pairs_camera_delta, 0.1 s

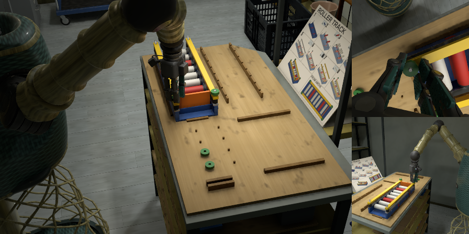R -2 -79 1563, 6 80 60, 48 -55 68, 25. Base. Camera 989, -5 -80 -60

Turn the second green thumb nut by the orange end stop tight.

position x=+0 y=+0 z=+0 rotation rx=+0.6 ry=+8.6 rz=+6.4 grip=-25 | base forward=+0 left=+0 turn_left=+0.0
